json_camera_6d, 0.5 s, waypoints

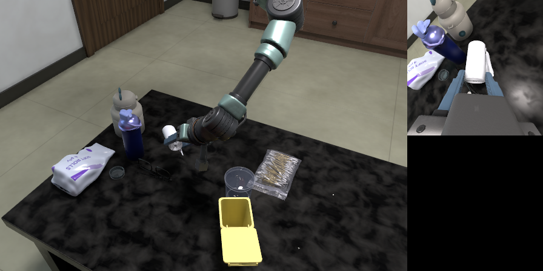R -79 22 917, -48 20 86, 88 16 45, 40. Camera 735, 0 -75 -66
{"arm": {"position": [-0.079, 0.022, 0.917], "rotation": [0.052, -0.967, 0.250, 0.877, 0.164, 0.451], "gripper": 0.040}}

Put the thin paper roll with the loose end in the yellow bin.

{"arm": {"position": [-0.038, 0.014, 0.825], "rotation": [0.301, -0.660, 0.689, 0.711, 0.636, 0.299], "gripper": 0.037}}
